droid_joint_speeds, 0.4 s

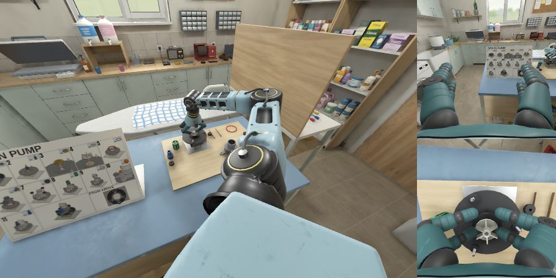R joints 62 93 -74 88 -97 67 -51, 422 -596 926, 19 -15 -97, -65 -76 -1, 22, tips 19 -19 109, 19 19 109, -19 22 110, -19 -22 110. L joints -7 28 63 131 109 -84 55, 369 362 1201, 78 -63 -7, -63 -77 -6, 112, tips 19 66 131, 19 -66 131, -19 -66 131, -19 66 131. Torso joints 715. Base. Head -65 42. Camera 86 -76 1422, 31 -67 -67, -91 -42 0

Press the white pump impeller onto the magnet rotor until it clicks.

[-0.05, -0.04, -0.04, -0.05, 0.00, -0.08, 0.00, 0.80, 0.000, 0.000, 0.000, 0.000, 0.000, 0.000, 0.000, -0.007, -0.006, 0.000, 0.005, -0.006, 0.00, 0.00, -0.01, 0.01, -0.01, 0.01, 0.01, 0.00, 0.000, 0.000, 0.000, 0.000, 0.000, 0.000, 0.000, 0.000, 0.000, 0.000, 0.000, 0.000, -0.001, 0.000, 0.000, 0.000, 0.00, 0.00]
